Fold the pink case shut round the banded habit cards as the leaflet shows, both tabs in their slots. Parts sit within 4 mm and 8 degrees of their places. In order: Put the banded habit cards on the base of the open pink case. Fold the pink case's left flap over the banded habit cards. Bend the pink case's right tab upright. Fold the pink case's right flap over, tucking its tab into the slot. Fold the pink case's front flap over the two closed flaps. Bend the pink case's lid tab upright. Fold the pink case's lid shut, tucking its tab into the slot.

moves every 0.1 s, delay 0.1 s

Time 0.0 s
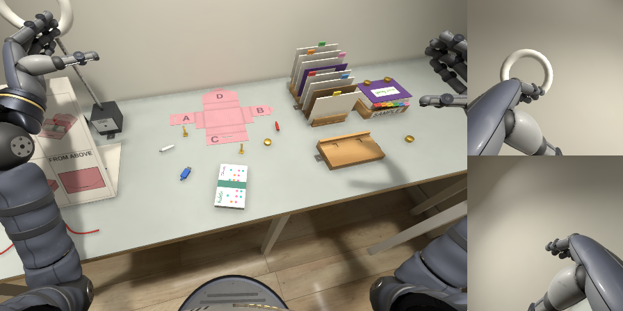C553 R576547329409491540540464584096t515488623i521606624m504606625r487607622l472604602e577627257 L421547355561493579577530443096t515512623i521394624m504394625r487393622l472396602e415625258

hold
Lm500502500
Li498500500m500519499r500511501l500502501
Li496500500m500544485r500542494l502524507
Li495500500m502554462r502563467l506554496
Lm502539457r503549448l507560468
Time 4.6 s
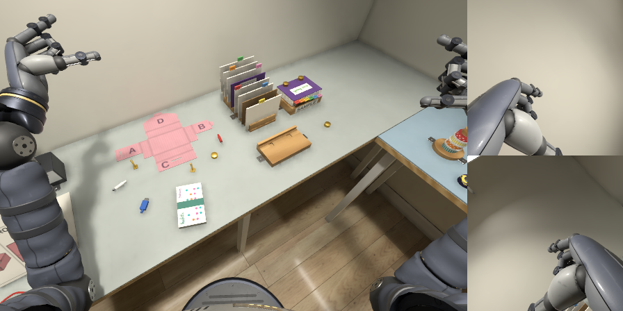C553 R576547329409491540540464584072t515488623i515606624m506544575r490540566l479539560e577627257 L422548355561493579577530443072t515512623i515394624m506456575r490460566l479461560e416626258

B500500419
B500500418
R500500500 B500500418
B500500419
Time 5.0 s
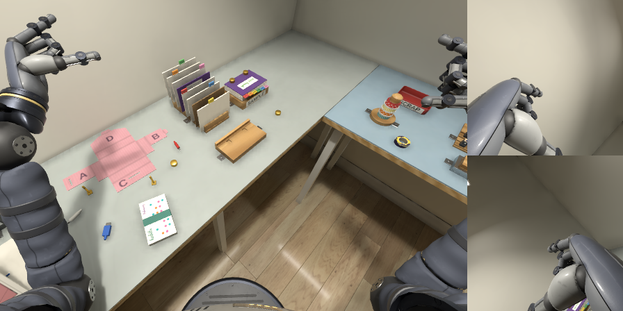C553 R576547329409491540540464584072t515488623i515606624m506544575r490540566l479539560e578627257 L422548355561493579577530443072t515512623i515394624m506456575r490460566l479461560e416626258

B500500421
B500500424
B500500428
B500500434
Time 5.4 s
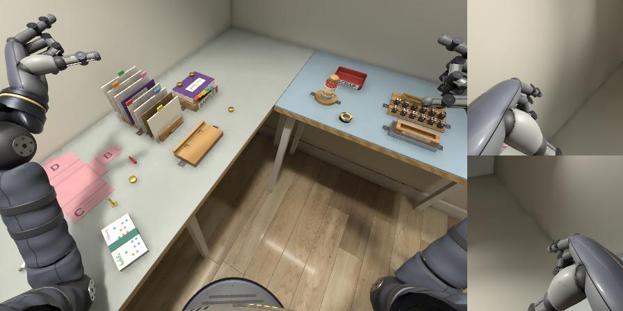C553 R576547329409491540540464584072t515488623i515606624m506544575r490540566l479539560e578627257 L422548355561493579577530443072t515512623i515394624m506456575r490460566l479461560e416626258

B500500440
R499500500 B500500447
L499500499 B500500455
B500500463
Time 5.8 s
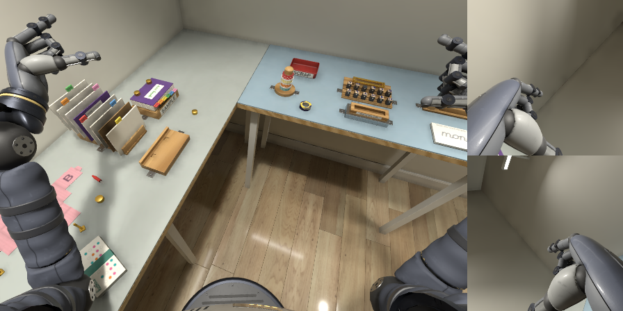C553 R576547329409491540540464584072t515488623i515606624m506544575r490540566l479539560e577627257 L422548355561493579577530443072t515512623i515394624m506456575r490460566l479461560e416626258

B500500472
B500500481
R499500501 L499500499 B500500491
R498500501 L498500499 B504500497
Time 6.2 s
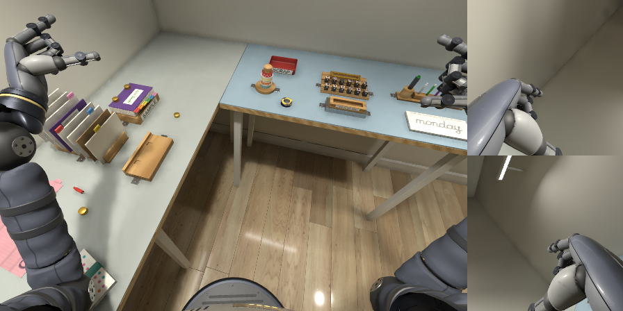C553 R576547329409491540540464584072t515488623i515606624m506544575r490540566l479539560e577627257 L421548355561493579577530443072t515512623i515394624m506456575r490460566l479461560e416626258

B516500500
B531500501
B544500501
B553500501
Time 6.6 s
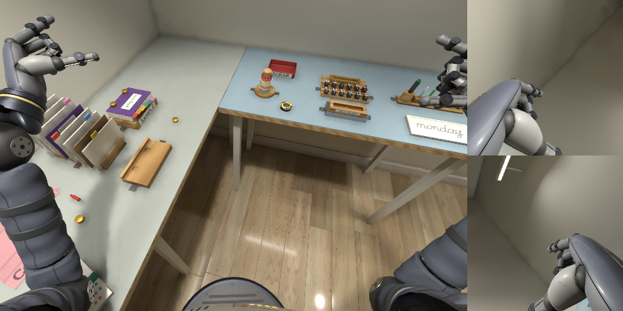C553 R576547329409491540540464584072t515488623i515606624m506544575r490540566l479539560e577627258 L421547355561493579577530443072t515512623i515394624m506456575r490460566l479461560e416626259

B558500500
B559500500
R500499499 L500499499 B554500500
B546500501
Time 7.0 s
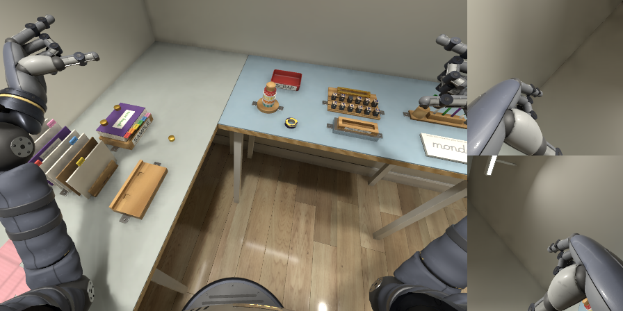C553 R576547329409491540540464584072t515488623i515606624m506544575r490540566l479539560e577627257 L421548355561493579577530443072t515512623i515394624m506456575r490460566l479461560e416625257

B533500501
B518500500
B505500501
B500500507
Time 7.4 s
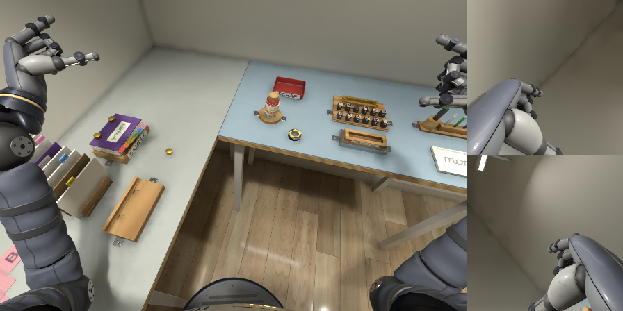C553 R576547329409491540540464584072t515488623i515606624m506544575r490540566l479539560e577627256 L421548355561493579577530443072t515512623i515394624m506456575r490460566l479461560e416625257

B499500515
B500500523
L498502502 B500500531
R499500501 B500500538
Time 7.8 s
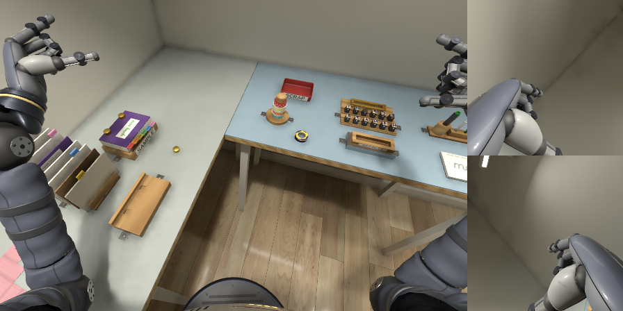C553 R576547329409491540540464584072t515488623i515606624m506544575r490540566l479539560e577627257 L421548355561493579577530443072t515512623i515394624m506456575r490460566l479461560e415625257

R499499499 L499499498 B500500545
R499499499 B500500551
B500500558
R499500501 B500500563
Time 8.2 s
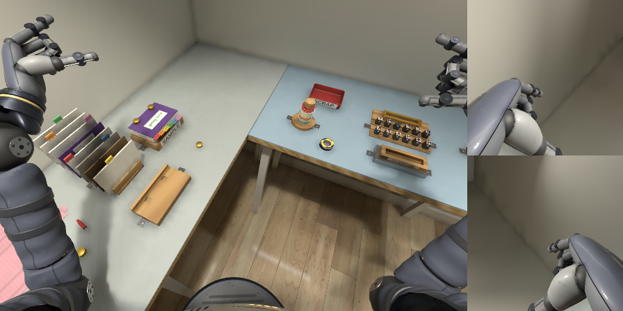C553 R575547330409491540540464584072t515488623i515606624m506544575r490540566l479539560e577627257 L421548355561493579577530443072t515512623i515394624m506456575r490460566l479461560e415625258

L499500500 B500500568
B500500572
L499500499 B500500576
B500500579
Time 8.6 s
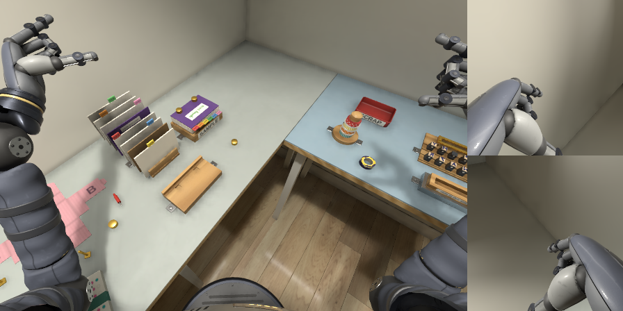C553 R575547330409491540540464584072t515488623i515606624m506544575r490540566l479539560e577627257 L421548355561493579577530443072t515512623i515394624m506456575r490460566l479461560e415625257

B500500582
R499500500 B500500584
B500500585
B500500584
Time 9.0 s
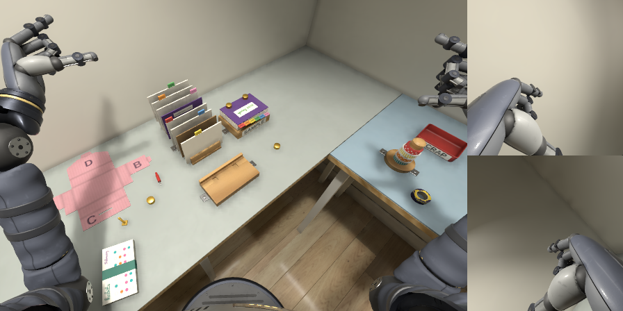C553 R575547330409491540540464584072t515488623i515606624m506544575r490540566l479539560e577627257 L421548355561493579577530443072t515512623i515394624m506456575r490460566l479461560e415625257

B500500584
B500500583
B500500581
B500500578
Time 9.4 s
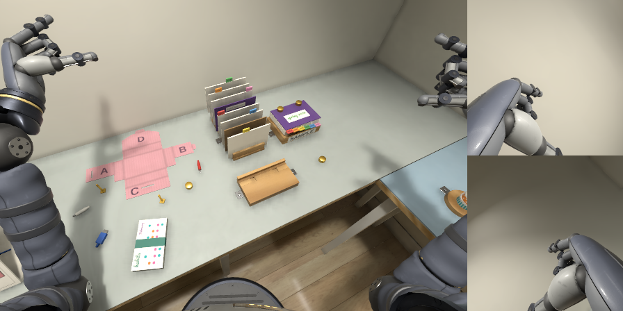C553 R575547330409491540540464584072t515488623i515606624m506544575r490540566l479539560e577627257 L421548355561493579577530443072t515512623i515394624m506456575r490460566l479461560e415625257

B500500575
B500500570
B500500565
R501500499 B500500560
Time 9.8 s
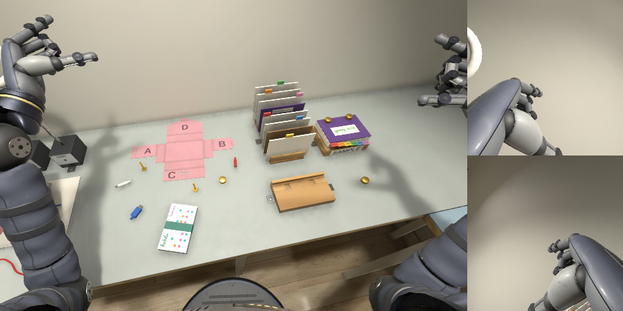C553 R575547330409491540540464584072t515488623i515606624m506544575r490540566l479539560e577627257 L421548355561493579577530443072t515512623i515394624m506456575r490460566l479461560e415625257

B500500555
B500500548
L501500500 B500500541
R501500500 B500500534
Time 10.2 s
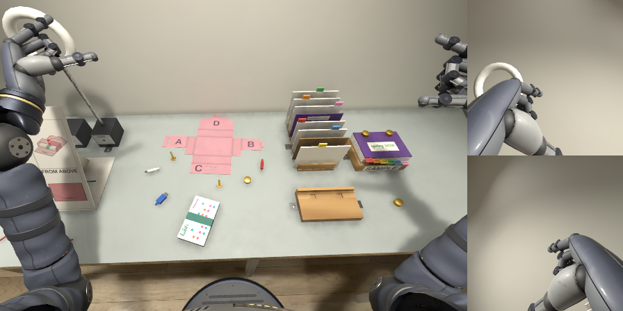C553 R575547329409491540540464584072t515488623i515606624m506544575r490540566l479539560e577627257 L421548355561493579577530443072t515512623i515394624m506456575r490460566l479461560e415625257

B500500527
R501500499 L501499500 B500500519
B500500511
R501500499 L501500501
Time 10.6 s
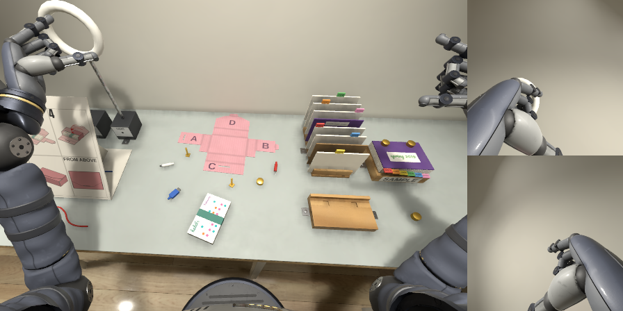C553 R576547329409491540540464584072t515488623i515606624m506544575r490540566l479539560e577627257 L421548355561493579577530443072t515512623i515394624m506456575r490460566l479461560e415625258

L501500501
R501500500
hold
hold
R490502502501498496500t500502500i500499500 L499501500500503503500t500498500i500501500
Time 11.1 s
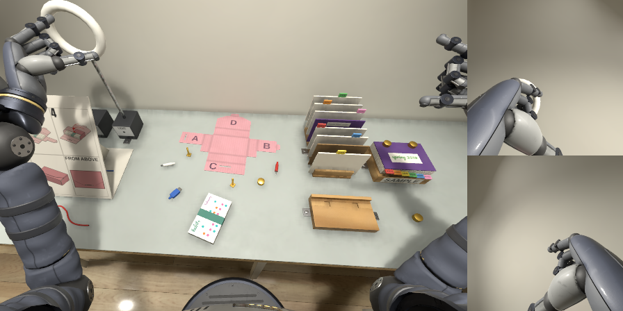C553 R576547329409491540540464584072t515488623i515606624m506544575r490540566l479539560e577627257 L421548355561493579577530443072t515512623i515394624m506456575r490460566l479461560e416625258

R479504505502496492500t500505501i500496501 L499502500500505507500t500490502i500509502
R467506507502493489500t500506501i500495501 L498503499501508511500t500487501i500512501
R460508507502491486500t500506502i500493502 L498505499501510513500t500487499i500515496
R458510506503491484500t500503501i500497501 L498507499501511514500t500489493i500512491
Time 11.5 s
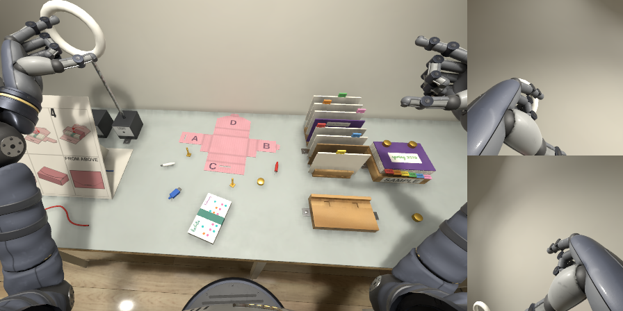C553 R565550331405502532529457586064t515493624i515601625m506544575r490540566l479539560e578626259 L421549355569500573567539437055t515501625i515406625m506456575r490460566l479461560e399619252

R460511506504491484500e501497509 L500508500501512515500t500488486i501513483
R461512505503491485500e500497510 L500509500501512515500t501489485i501511487
R461514504503491485500e502497510 L500511500500511514500t501489489i501510493
R462515502503491484500e505496510 L500513500500511514500t501488495i501510499e461453487
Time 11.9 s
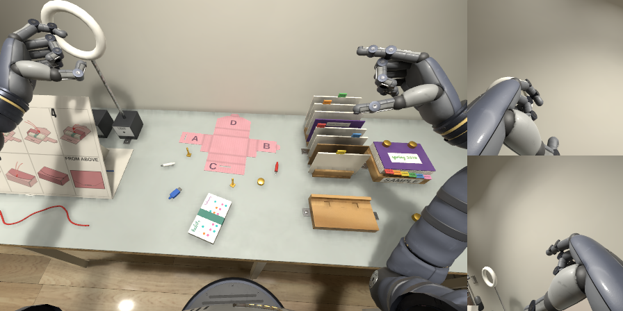C553 R548556333405523520506449586061t515495625i515599626m506544575r490540566l479539560e579625263 L421553354578516560545552428030t516485610i516424608m506456575r490460566l479461560e376601242

R464515502503491484500e505495511 L500513500500511514500t501488498i501510500e480473497
R465515501503491484500 L500514501501511514500t501491499i501505499e499497507
R465516500503491484500 L502514501501511515500t500500499i500502499e507509513
R466518499504491484500 L503516500501512515500t500499498i501507497m500500498r500500498l500500498e507508514
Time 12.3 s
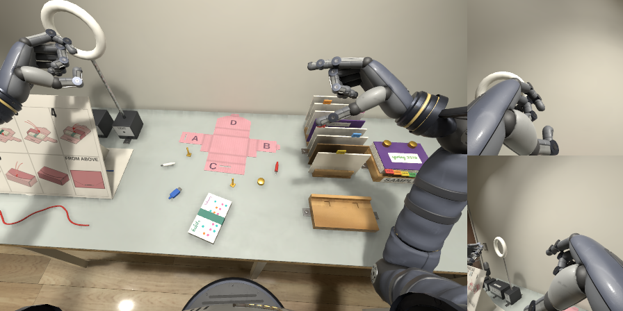C553 R532563333411544509482446582061t515495625i515599626m506544575r490540566l479539560e581623268 L421560354582533547521559422012t517472606i518434608m506456575r490460566l479461560e373596244

R467518498504491485500 L503517500501512515500t500501500i500502500m500500499r499500500l501500500
R468519496503491485500 L503518500501511515500t500498501m500500501r500500501
R469519495503491485500 L503518500501511514500t500496499i500504499m501500500r500500499l501500500
R471520495503491484500 L503519500501511514500t501489496i502510496m500500497r500500497l500500497
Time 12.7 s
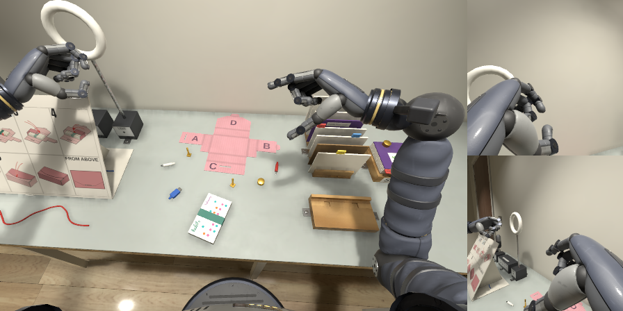C553 R518572332423563500458449575061t515495625i515599626m506544575r490540566l479539560e582620273 L423568354579550534494562422011t517472606i518436607m506456574r490460566l479461560e374596250

R471521495503491484500 L503520500501511515500t501499500i500499501m500500501r500500501l499500500
R472521494503491485500e495495516 L503521500500511515500t500503502m500500502r500500501l500500501
R474521493503491485500e493495515 L504520500500511515500m500500502
R475522492504491485500e493494515 L504521500501511515500
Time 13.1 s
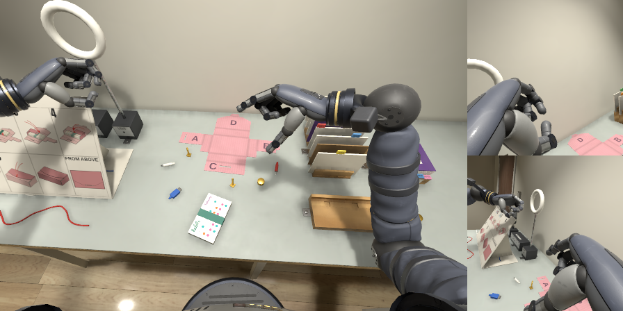C553 R506582329440580494438458566061t515495625i515599626m506544575r490540566l479539560e580617280 L424578353572566522468559426008t518469606i518437608m507457574r490460566l479461559e374594256

R476523491504491484500 L506521501501511515500
R477523490503491484500 L511523502500510515500
R478523490503491485500 L516524504499508516500
R479524489503491485500 L524527507499508517500
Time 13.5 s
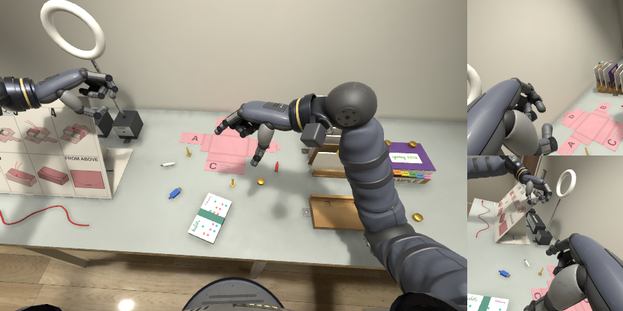C553 R497592325461592491421472554061t515495625i515599626m506544575r490540566l479539560e577614287 L427588353558581512445549433010t517471606i518436608m506457574r490460566l479461559e375592262

R481525488504492485500 L531529511499508517500
R481525485507494486500 L537531513499507516500
R481527480511497487500 L539532513500507515500
R481529476513498487500 L538534512500508515500
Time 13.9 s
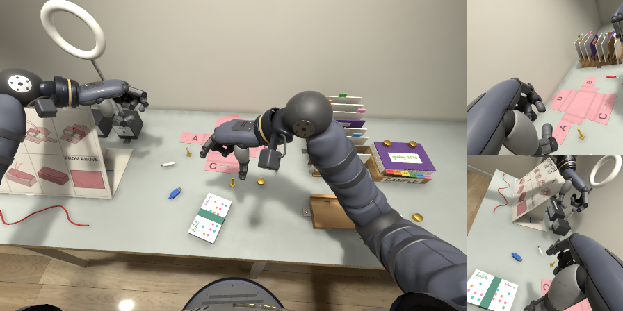C553 R489604319483599497411486544061t515495625i515599626m506544575r490540566l479539560e573614289 L440601358537593505427532439010t517471606i518436608m506457574r490460566l479461559e381593274

R482531474513498487500 L537535512500507516500
R483533476513498487500 L534538512500507516500
R487536480512498488500 L529540510500507516500
R492541487509498491500 L520543507499507515500
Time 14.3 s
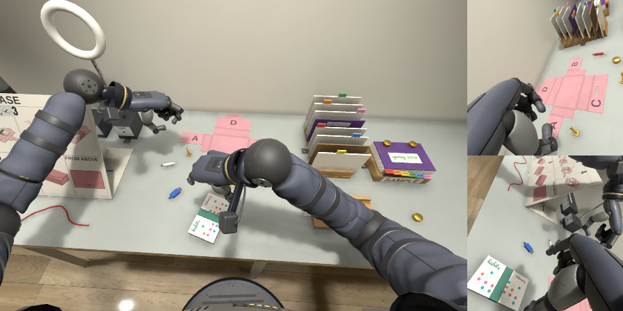C553 R482618310503599516408496540061t515495625i515599626m506544575r490540566l479539560e568617287 L454618363515599501415513448010t517471606i518436608m506457574r490460566l479461559e392595286

R496544494506499494500 L512543504499506512500
R499540498504499497500 L506538501500504507500
R500531499 L502530500
R500517500500500500500 L499517499
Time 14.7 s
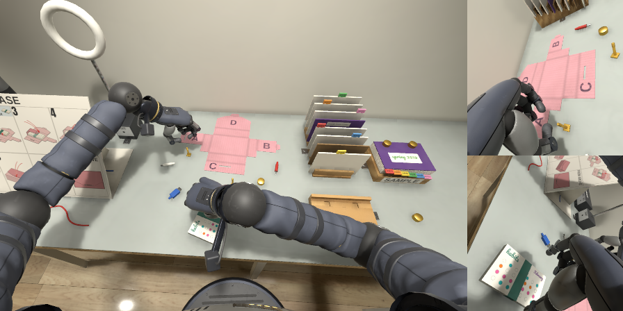C553 R481635307510596524407500538061t515495625i515599626m506544575r490540566l479539560e572620280 L458635365500600499411500455010t517471606i518436608m506457574r490460566l479461559e398598288

hold
L500500500
hold
hold
hold
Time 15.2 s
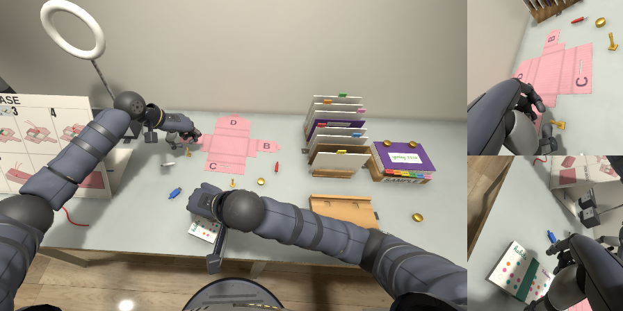C553 R481638307510597524407500538061t515495625i515599626m506544575r490540566l479539560e572620279 L458638365500600500411500455010t517471606i518436608m506457574r490460566l479461559e398599288

Le503503499
Le511512496
Le519520495
Le523522494
Le525520495
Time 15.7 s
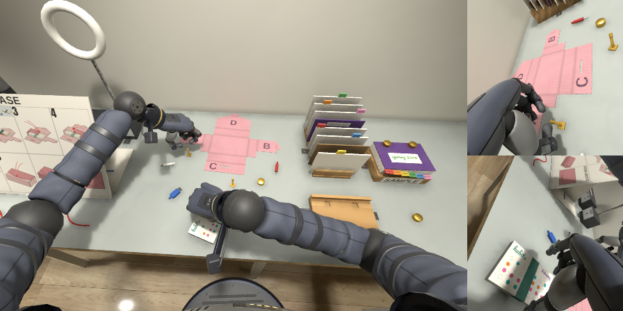C553 R481638307510597524407500538061t515495625i515599626m506544575r490540566l479539560e572620279 L458638365501600500411500455010t517471606i518436608m506457574r490460566l479461559e405606286

Le526518496
Le528517496
Le529515497
Le522509498
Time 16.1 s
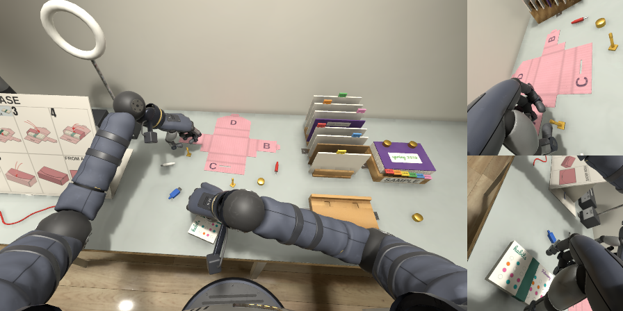C553 R481638307510597524407500538061t515495625i515599626m506544575r490540566l479539560e572620279 L458638365501600500411500455010t517471606i518436608m506457574r490460566l479461559e417613284

hold
hold
hold
hold
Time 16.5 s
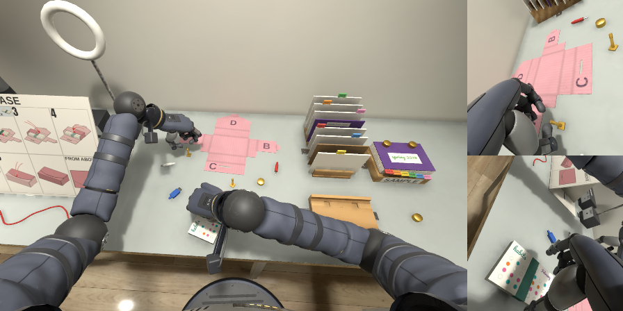C553 R481638307510597524407500538061t515495625i515599626m506544575r490540566l479539560e572620279 L458638365500600499411500455010t517471606i518436608m506457574r490460566l479461559e419614284

R500507500 L499509501
R500514501 L498518502
R500518501 L499519501
R499519500 L500514500
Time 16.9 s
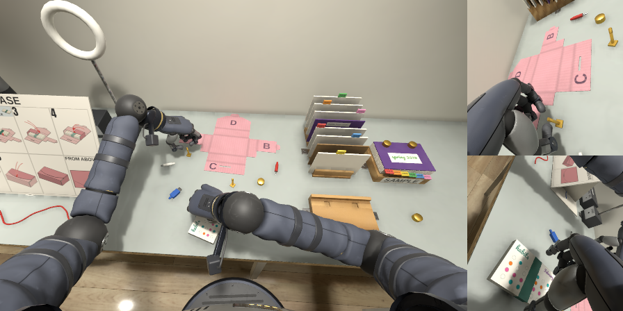C553 R481642308510597524408500538061t515495625i515599626m506544575r490540566l479539560e573621277 L457643365500600499411500455010t517471606i518436608m506457574r490460566l479461559e419615283

R500516499 L500511500
R500510499 L500508500
R500505500 L501504500
hold
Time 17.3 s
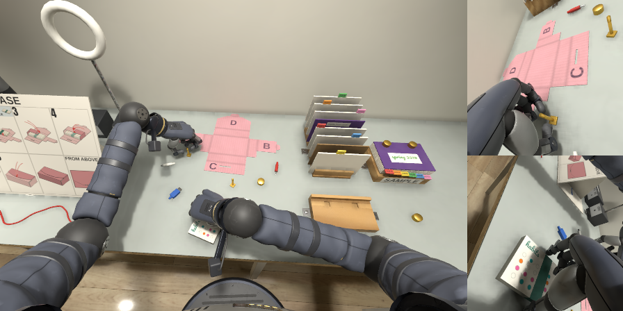C553 R481647308510597524407500538061t515495625i515599626m506544575r490540566l479539560e574622275 L457647365500600499411500455010t517471606i518436608m506457574r490460566l479461559e420616282

hold
Rt500502500i500497500 Lt500496500i500504500
Rt500503500i500496500 L500500499500499500500t500495500i500505500
Ri500496500 Li500505500
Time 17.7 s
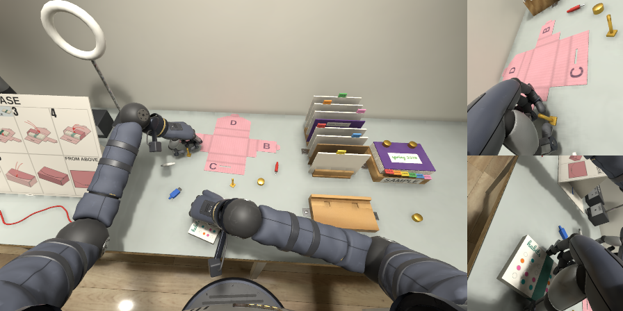C553 R481648308510597524407500538057t515497625i515596626m506544575r490540566l479539560e575622275 L458647365500600500411500454005t517468607i518439608m506457574r490460566l479461559e420616282

Rt500502499i500496499 Li501505500
Rt500502500i500496500 Lt500498500i501505500
Rt500503500i500496498 Lt500498500i501505500
Rt500504499i500494494 Lt500497500i500505500
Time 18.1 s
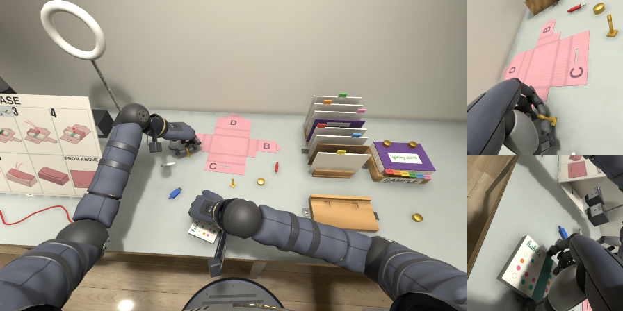C553 R481648308510597524407500538052t515500625i515591625m506544575r490540566l479539560e575622275 L458647365500600500411500454000t517465607i519445608m506457574r490460566l479461559e420616282

Rt500503499i500498499 Lt500497500
Rt500502500i500498501 Lt500500499i500502499
Rt500507502i500492503m500500498r500500498l500500498 Lt501497497i501504496m500500498r500500498l500500499
Rt500511502i501486501m500500497r500500497l501500497 Lt501494496i501506495m500500497r500500497l500500497
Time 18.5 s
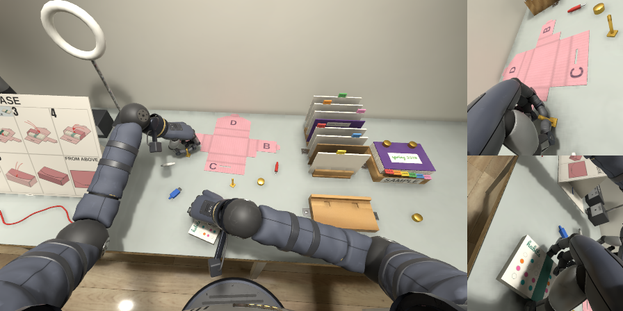C553 R481648308510597524407500538050t516501624i515589624m506544574r490540566l479539559e575622275 L458647365500600500411500454000t517464606i519447608m506457574r490460565l479461559e420616282

Rt500513501m500500497r500500497 Lm500500497r500500497l501500497
Rm500500497r500500497l501501497 Li501506497m500500497r500500497
Rm500500497r500500497 Lm500500497r500500497l501499498
Ri500488500m500500497r500500497l500500498 Lm500500497r500500497l500500498
Rm500500497r500500497l500500498 Lm500500497r500500497l500500498
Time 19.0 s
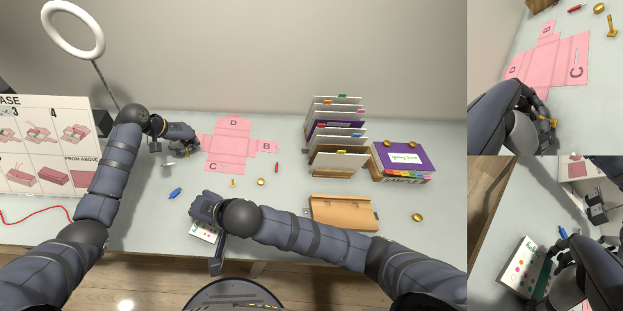C553 R481648308510597524407500538049t515502625i516588624m506544569r490540561l479540555e575622275 L458647365500600500411500454000t518464606i519448607m507456569r490460561l479460555e420616282

Lt500494497m500500497r500499497l500500498
Rm500500497r500501497l500501498 L500499500
R500498500 Lt501494497m500500497r500499498l500499498
R500493500m500500497l500501498
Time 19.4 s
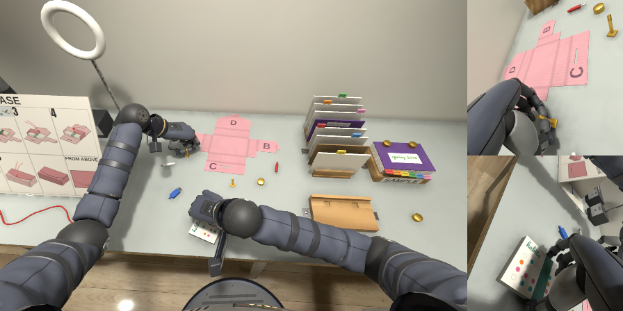C553 R481648308510597524407500538049t515502625i515588624m506544566r491540558l479541553e575622275 L458647365500600500411500454000t517464606i519448607m507456566r490459558l479460553e420616282

R500486500r499501499
R500479500 L499497499m500499499r499499499l500499499
R500474500500501500500m500501499r499501499l500501499 L498495498
R500478504500507500500 L494495493
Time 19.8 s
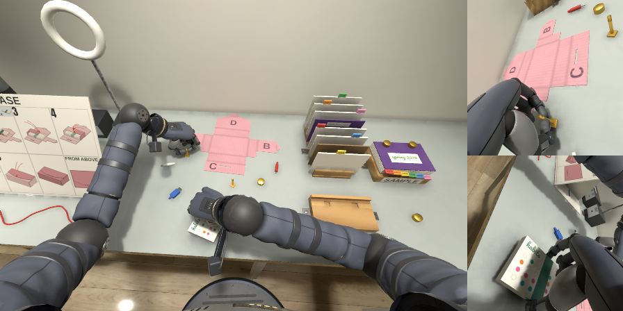C553 R481641308510597524408500538049t515502625i515588624m506544564r490541557l478541551e572621278 L457646365500600500411500454000t518464606i519448607m507456563r490459556l478459551e419616282

R501485508500514500500 L490498488r500498499
R502489516500518500500r500502500 L488499486
R503491523500518500500 L488500487
R504493530500518500500 L491502490
